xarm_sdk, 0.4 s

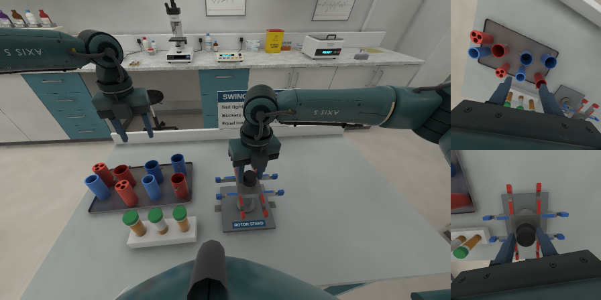R 402 -92 160, 0 0 -100, 19 -98 0, 43. L 509 211 236, 0 0 -100, 22 -98 0, 57. Base. Camera 113 -6 521, 74 -5 -67, -7 -100 0
right.set_servo_cartesian([402.4, -92.2, 160.4, 179.9, 0.0, 10.7])
right.set_gripper_position(335)
left.set_servo_cartesian([508.9, 211.5, 235.8, -180.0, 0.0, 12.5])
left.set_gripper_position(438)
base.move(0.0, 0.0, 0.0)

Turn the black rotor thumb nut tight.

right.set_servo_cartesian([402.0, -92.2, 160.1, 180.0, 0.1, 61.2])
right.set_gripper_position(234)
left.set_servo_cartesian([508.9, 211.5, 235.5, -180.0, 0.0, 12.5])
